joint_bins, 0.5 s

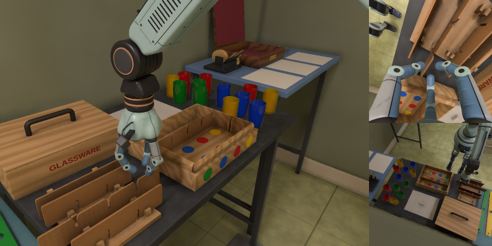R joints -12 39 90 -2 44 10, 528 114 93, 0 1 -100, 100 5 0, 25, tips 0 -21 146, 17 10 147, -18 10 147. Torso joints 289. Base. Camera 90 420 482, 63 -63 -46, -70 -72 3

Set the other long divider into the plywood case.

127 137 128 128 119 129 46 128 128 128 128 128 128 128 128 128 128 128 128 128
